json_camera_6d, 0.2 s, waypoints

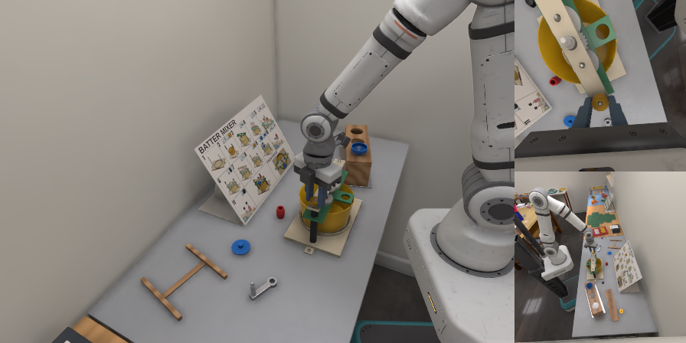R 150 72 838, 6 80 60, 66 42 -63, 28. Base. Camera 741, -7 -80 -60
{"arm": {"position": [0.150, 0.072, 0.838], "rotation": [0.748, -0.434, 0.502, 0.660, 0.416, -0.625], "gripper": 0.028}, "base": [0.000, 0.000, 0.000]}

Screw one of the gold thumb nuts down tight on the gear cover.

{"arm": {"position": [0.150, 0.073, 0.839], "rotation": [0.976, -0.173, 0.128, 0.206, 0.577, -0.790], "gripper": 0.022}, "base": [0.000, 0.000, 0.000]}
